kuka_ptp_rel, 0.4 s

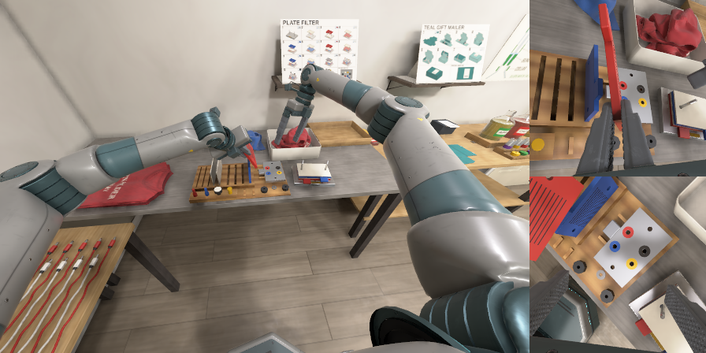R joints 95 37 -88 51 -73 92 -8, 769 -342 218, 0 31 -95, 39 -87 -28, 120. L joints 86 13 -82 97 -126 65 -91, 714 -141 225, 54 -46 -70, -13 -88 47, 10. Torso joints 679. Base. Head -18 41. Camera 138 -28 612, 72 -24 -66, -31 -95 0

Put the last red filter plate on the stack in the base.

R: PTP_REL {A1 0.69, A2 -3.31, A3 1.95, A4 -3.46, A5 3.72, A6 -1.08, A7 15.85}
L: PTP_REL {A1 -12.16, A2 -2.56, A3 7.80, A4 -2.41, A5 -13.67, A6 -14.09, A7 12.30}
L: GRIP(0.3)
